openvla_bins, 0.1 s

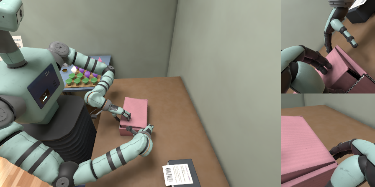R 7 204 745, -39 25 89, 80 -39 46, 81, tips 13 -11 103, 18 88 104, 3 90 105. L -97 150 763, 30 72 62, -95 14 29, 42, tips 13 -13 104, 17 -68 105, 3 -68 105. Base. Camera 725, -1 -73 -68

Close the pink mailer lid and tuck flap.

128 128 128 128 128 128 255 128 128 128 128 127 128 128 128 128 127 129 129 130 119 138 142 128 129 128 128 128 128 128 127 128 128 128 128
